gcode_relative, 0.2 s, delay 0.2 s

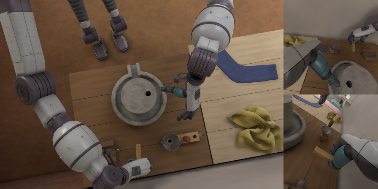R 927 -80 836, 0 -1 -100, 30 96 -1, 16, tips 21 38 153, 29 75 155, 6 75 155. L 743 148 960, -16 -50 -85, -95 -16 28, 119, tips 22 14 151, 30 -130 153, 6 -130 155. Camera 784 -5 1881, -13 5 -99, 38 93 0

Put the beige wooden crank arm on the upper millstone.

T1 G91 G1 X-21.1 Y-6.5 Z39.4 A-0.4 B-0.4 C-7.0 S0.9
